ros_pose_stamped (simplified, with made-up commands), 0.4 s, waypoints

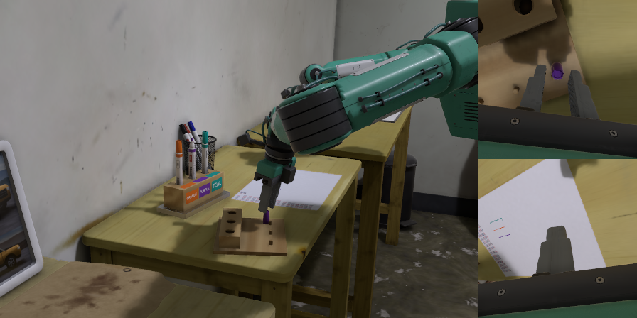R 658 -114 101, 0 43 -90, 0 -90 -43, 0. L 464 341 58, 20 1 -98, 7 -100 0, 27. Camera -248 1451 550, 56 -78 -28, -81 -59 2
right_pose: {position: {x: 0.6577, y: -0.1139, z: 0.1014}, orientation: {x: -0.976, y: 0.000, z: 0.000, w: 0.220}}
right_gripper: {position: 0.0000}
left_pose: {position: {x: 0.4639, y: 0.3407, z: 0.0579}, orientation: {x: -0.994, y: -0.036, z: -0.102, w: 0.002}}
left_gripper: {position: 0.0266}

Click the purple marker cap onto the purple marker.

right_pose: {position: {x: 0.6577, y: -0.1139, z: 0.1014}, orientation: {x: -0.975, y: 0.000, z: 0.000, w: 0.220}}
right_gripper: {position: 0.0004}
left_pose: {position: {x: 0.4648, y: 0.3403, z: 0.0345}, orientation: {x: -0.994, y: -0.034, z: -0.103, w: 0.001}}
